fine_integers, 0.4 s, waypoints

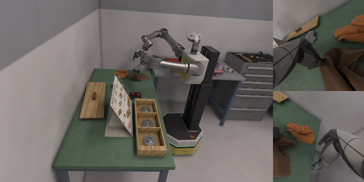R 559 -338 157, 0 0 -100, 97 -25 0, 53, tips 11 2 134, 16 95 136, 7 47 80, -11 44 71. L 596 -103 56, 0 0 -100, -88 -47 0, 0, tips 17 -41 135, 18 -56 136, 7 -48 68, -11 -47 60. Base. Camera 814 1566 866, -12 -85 -51, -99 10 7
55909,-33758,15742,-24787,-19250,-13,5256,1064,218,13413,1630,9492,13574,660,4695,8037,-1072,4351,7150,59559,-10341,5562,26910,-16168,33,0,1683,-4080,13529,1774,-5649,13593,707,-4825,6814,-1113,-4678,6035,0,0,0

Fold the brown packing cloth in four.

56628,-31540,15010,-24608,-19458,-7,3441,1291,1381,13412,1627,7832,13569,656,4705,8060,-1075,4387,7153,60693,-6117,6015,26009,-17576,39,0,2081,-7329,12098,2436,-2580,12051,707,-4776,6854,-1112,-4686,6038,-2,-5,-5
